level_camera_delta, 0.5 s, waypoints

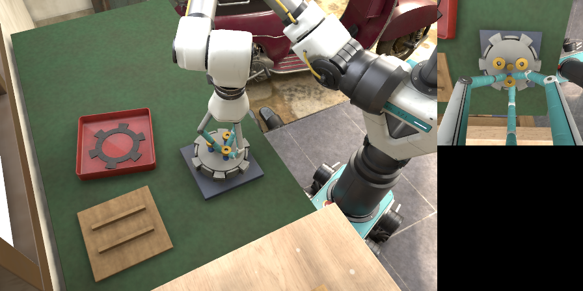R 30 688 490, 0 100 0, 100 0 -4, 16, tips 0 -15 198, 13 4 198, -11 11 199. Camera 787, 1 81 59, 100 -2 0

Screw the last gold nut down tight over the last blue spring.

R500500500500493500512t500525490i464497484m526465481
